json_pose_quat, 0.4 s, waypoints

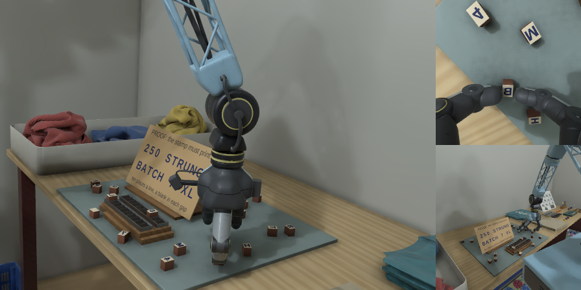R 637 -204 31, 1 1 -100, 43 90 1, 14, tips 0 -20 158, 30 125 157, 0 18 160, -30 121 160. Base. Camera 288 -922 443, 40 88 -25, 92 -39 8
{"arm": {"position": [0.637, -0.204, 0.031], "rotation": [0.003, 0.220, 0.975, 0.003], "gripper": 0.014, "thumb": [0.000, -0.020, 0.158], "index": [0.030, 0.125, 0.157], "middle": [0.000, 0.018, 0.160], "ring": [-0.030, 0.121, 0.160]}, "base": [0.000, 0.000, 0.000]}

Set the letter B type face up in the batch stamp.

{"arm": {"position": [0.637, -0.204, 0.030], "gripper": 0.004, "thumb": [0.000, -0.015, 0.158], "index": [0.030, 0.124, 0.158], "middle": [0.000, 0.013, 0.160], "ring": [-0.030, 0.125, 0.157]}}
